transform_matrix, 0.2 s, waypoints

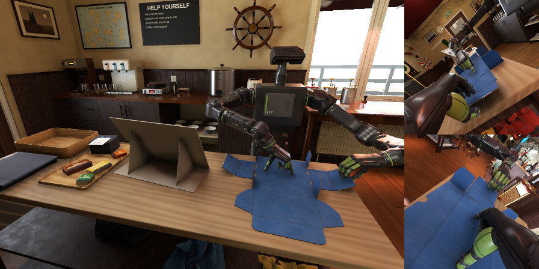R 490 2 12, 1 0 -100, 3 100 0, 73, tips 15 -14 123, 15 106 124, 6 44 75, -10 40 66, -21 39 59. L 503 270 38, 0 -40 -92, 2 92 -40, 30, tips 15 -25 125, 21 -69 126, 4 -71 125, -12 -71 121, -28 -73 109. Base. Camera 1386 -122 518, -90 -25 -36, -26 97 -1
right matrix: -0.999 0.033 0.010 0.490 0.033 0.999 0.002 0.002 -0.010 0.003 -1.000 0.012; gripper: 0.073; thumb: 0.015 -0.014 0.123; index: 0.015 0.106 0.124; middle: 0.006 0.044 0.075; ring: -0.010 0.040 0.066; little: -0.021 0.039 0.059
left matrix: -1.000 0.020 -0.004 0.503 0.020 0.918 -0.396 0.270 -0.004 -0.396 -0.918 0.038; gripper: 0.030; thumb: 0.015 -0.025 0.125; index: 0.021 -0.069 0.126; middle: 0.004 -0.071 0.125; ring: -0.012 -0.071 0.121; little: -0.028 -0.073 0.109
base: 0.000 0.000 0.000

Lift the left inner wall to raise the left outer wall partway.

right matrix: -1.000 0.030 0.001 0.489 0.030 1.000 -0.004 0.000 -0.001 -0.004 -1.000 -0.002; gripper: 0.059; thumb: 0.015 -0.005 0.126; index: 0.016 0.106 0.124; middle: 0.006 0.043 0.074; ring: -0.010 0.040 0.065; little: -0.021 0.039 0.060
left matrix: -1.000 0.020 -0.004 0.503 0.020 0.923 -0.385 0.263 -0.004 -0.385 -0.923 0.039; gripper: 0.021; thumb: 0.015 -0.030 0.125; index: 0.021 -0.063 0.126; middle: 0.004 -0.066 0.125; ring: -0.012 -0.066 0.121; little: -0.028 -0.069 0.109
